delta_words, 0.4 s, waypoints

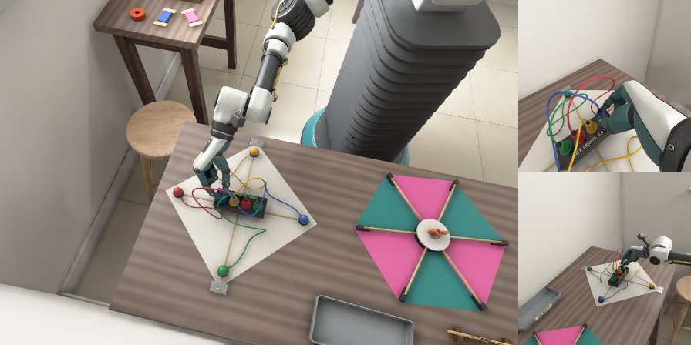R -70 722 316, 33 69 -64, -90 3 -43, 1, tips 15 35 124, 16 58 125, 7 45 62, -10 42 56, -22 42 51. Base. Camera 785, 4 89 46, 100 -4 0

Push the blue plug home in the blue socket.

R right 1 down 10 away 2 tipaway 0 close 1t501512496i502488496m500500500r500500500l500500500 B500500500
